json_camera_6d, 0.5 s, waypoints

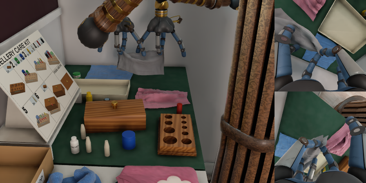R 115 -194 1493, 2 89 45, -29 43 -85, 0, tips 0 -11 174, 115 0 177, 0 8 173, -116 0 177. L -79 -200 1508, 1 90 44, -29 43 -86, 0, tips 0 11 175, 116 0 177, 0 -9 173, -116 0 177. Base. Camera 652, -1 -90 -44
{"right": {"position": [0.115, -0.194, 1.493], "rotation": [0.957, 0.113, -0.267, -0.289, 0.433, -0.854], "gripper": 0.000, "thumb": [0.000, -0.011, 0.174], "index": [0.115, 0.000, 0.177], "middle": [0.000, 0.008, 0.173], "ring": [-0.116, 0.000, 0.177]}, "left": {"position": [-0.079, -0.200, 1.508], "rotation": [0.957, 0.120, -0.262, -0.289, 0.428, -0.856], "gripper": 0.000, "thumb": [0.000, 0.011, 0.175], "index": [0.116, 0.000, 0.177], "middle": [0.000, -0.009, 0.173], "ring": [-0.116, 0.000, 0.177]}, "base": [0.000, 0.000, 0.000]}

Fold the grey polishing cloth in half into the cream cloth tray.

{"right": {"position": [0.068, -0.182, 1.463], "rotation": [0.957, 0.117, -0.265, -0.289, 0.428, -0.856], "gripper": 0.000, "thumb": [0.000, -0.002, 0.169], "index": [0.115, 0.000, 0.177], "middle": [0.000, -0.005, 0.164], "ring": [-0.116, 0.000, 0.177]}, "left": {"position": [-0.127, -0.188, 1.477], "rotation": [0.958, 0.119, -0.262, -0.288, 0.424, -0.858], "gripper": 0.000, "thumb": [0.000, 0.001, 0.169], "index": [0.116, 0.000, 0.177], "middle": [0.000, 0.003, 0.165], "ring": [-0.116, 0.000, 0.176]}, "base": [0.000, 0.000, 0.000]}
